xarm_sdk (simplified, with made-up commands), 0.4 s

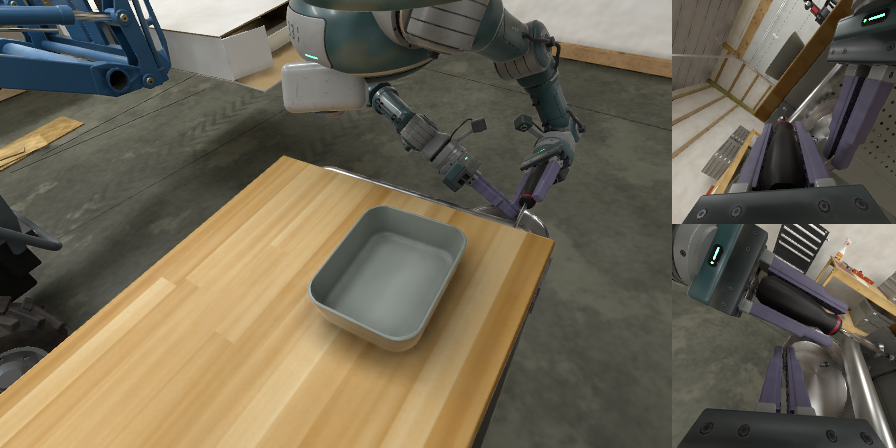R -100 270 843, -28 82 -50, 80 49 35, 5. L -87 306 903, 92 40 1, 28 -64 -72, 32. Camera 419 609 1395, -30 -66 -69, -84 53 -14
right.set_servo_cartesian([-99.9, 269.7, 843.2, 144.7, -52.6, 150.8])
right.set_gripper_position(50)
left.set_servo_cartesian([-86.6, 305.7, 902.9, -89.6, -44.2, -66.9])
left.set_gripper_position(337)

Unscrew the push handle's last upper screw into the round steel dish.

right.set_servo_cartesian([-99.7, 269.7, 843.6, 144.2, -52.5, 151.1])
right.set_gripper_position(5)
left.set_servo_cartesian([-86.4, 303.8, 900.2, -90.5, 9.1, -66.6])
left.set_gripper_position(0)
